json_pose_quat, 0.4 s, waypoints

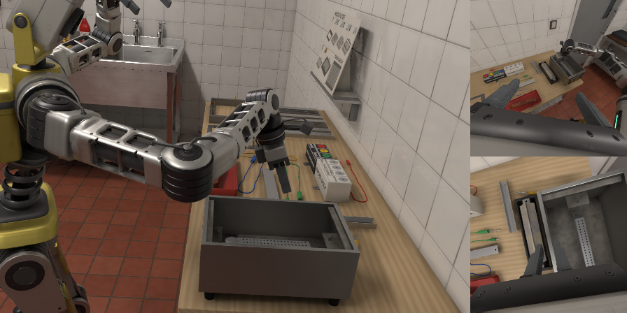R 539 -319 192, 33 -15 -93, -42 -91 0, 22. L 344 132 540, 46 -69 -56, -87 -48 -12, 110. Base. Camera -10 -1084 657, 43 81 -40, 90 -44 8
{"right": {"position": [0.539, -0.319, 0.192], "rotation": [0.039, 0.959, -0.214, 0.182], "gripper": 0.022}, "left": {"position": [0.344, 0.132, 0.540], "rotation": [0.191, 0.744, -0.474, 0.431], "gripper": 0.110}, "base": [0.000, 0.000, 0.000]}

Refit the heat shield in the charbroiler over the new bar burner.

{"right": {"position": [0.601, -0.282, 0.142], "rotation": [0.042, 0.961, -0.215, 0.171]}, "left": {"position": [0.344, 0.133, 0.539]}, "base": [-0.001, 0.000, 0.000]}
